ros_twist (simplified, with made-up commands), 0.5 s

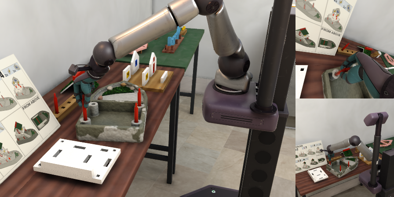R 556 294 129, 1 2 -100, 88 -48 0, 6, tips 15 36 124, 24 56 125, 6 56 124, -10 43 56, -22 42 51. Camera 50 1208 635, 25 -87 -43, -96 -29 1

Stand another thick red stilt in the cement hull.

twist: {linear: {x: -0.001, y: 0.001, z: -0.021}, angular: {x: 0.00, y: 0.00, z: 0.00}}
gripper: {position: 0.000}
thumb: {thumb_x: 0.000, thumb_y: 0.000, thumb_z: 0.000}
index: {index_x: 0.000, index_y: 0.000, index_z: 0.000}
middle: {middle_x: 0.000, middle_y: 0.000, middle_z: 0.000}
ring: {ring_x: 0.000, ring_y: 0.000, ring_z: 0.000}
little: {little_x: 0.000, little_y: 0.000, little_z: 0.000}
